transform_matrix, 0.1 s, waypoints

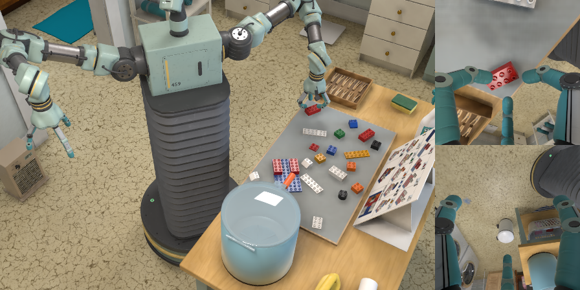R 321 -477 340, 0 0 -100, 0 100 0, 142, tips 0 -82 147, 71 41 147, -71 41 147. L 121 521 59, 0 0 -100, 21 -98 0, 48, tips 0 32 133, 28 -16 132, -28 -16 133. Base. Camera 1474 -262 1426, -66 18 -73, 28 96 -1
right matrix: -1.000 0.001 -0.002 0.321 0.001 1.000 0.003 -0.477 0.002 0.003 -1.000 0.340; gripper: 0.142; thumb: 0.000 -0.082 0.147; index: 0.071 0.041 0.147; middle: -0.071 0.041 0.147
left matrix: 0.978 0.208 0.000 0.121 0.208 -0.978 -0.005 0.521 -0.001 0.005 -1.000 0.059; gripper: 0.048; thumb: 0.000 0.032 0.133; index: 0.028 -0.016 0.132; middle: -0.028 -0.016 0.133
base: 0.000 0.000 0.000

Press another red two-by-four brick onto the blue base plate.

right matrix: -1.000 0.001 -0.001 0.321 0.001 1.000 0.003 -0.477 0.001 0.003 -1.000 0.339
left matrix: 0.978 0.209 0.000 0.121 0.209 -0.978 -0.004 0.521 -0.001 0.004 -1.000 0.034
